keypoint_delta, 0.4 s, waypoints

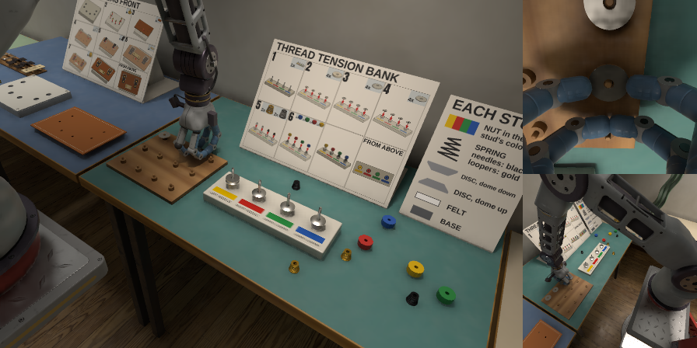R -126 555 780, 0 100 0, 54 1 84, 25, tips 18 -21 131, 18 20 131, -18 6 130, -18 -7 130. Base. Camera 575, 4 62 79, 100 -6 0

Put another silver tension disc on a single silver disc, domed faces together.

R500497500508500513492499487t500506498i500494497m500495497r500504498
